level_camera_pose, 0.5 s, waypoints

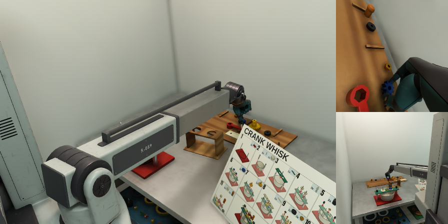R 260 816 1390, 19 98 -6, 25 1 97, 8, tips 15 27 122, 16 66 123, 7 33 79, -8 29 72, -17 30 63. Base. Camera 1701, -5 47 88, 99 11 0
R565704597519598494525501597008t500500500i500500500m500500500r500500500l500500500 B500500500

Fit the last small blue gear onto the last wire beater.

R556693595518598493532501595000t501512497i501488497m500499494r500498494l500500495
